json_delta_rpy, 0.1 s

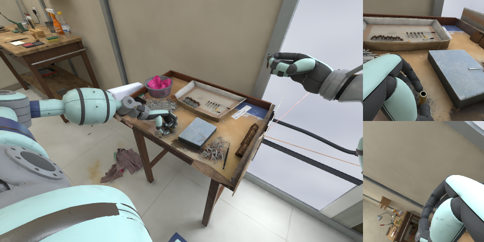R 562 125 359, -33 94 4, 94 34 -10, 0, tips 18 38 106, 20 51 108, 6 45 64, -10 42 57. L 493 387 7, -1 -63 -78, -100 0 1, 12, tips 17 -28 107, 18 -66 107, 6 -44 74, -10 -40 66. Camera 115 50 519, 59 45 -67, 60 -80 -1

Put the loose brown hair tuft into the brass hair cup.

{"left": {"grip": 0.05, "thumb": {"thumb_x": 0.0, "thumb_y": -2.0, "thumb_z": 0.0}, "index": {"index_x": 0.0, "index_y": 2.0, "index_z": 0.5}}}
